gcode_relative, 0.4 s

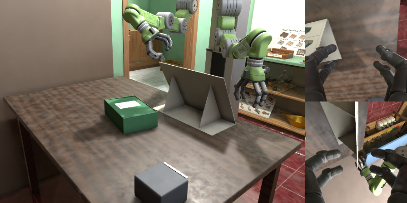R 470 200 328, -50 48 -73, -86 -20 47, 52, tips 18 -34 134, 18 34 134, -18 34 134, -18 -35 134. L 282 600 181, 0 0 -100, 0 100 0, 76, tips 19 46 146, 18 -46 146, -18 -46 146, -18 46 147. Base. Camera 1104 1304 544, -43 -83 -35, -89 45 2

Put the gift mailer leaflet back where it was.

T1 G91 G1 X3.5 Y-6.3 Z1.8 A0.1 B0.0 C-0.1 S52.6
T2 G91 G1 X-0.1 Y0.3 Z-0.2 A0.0 B0.0 C0.0 S75.7
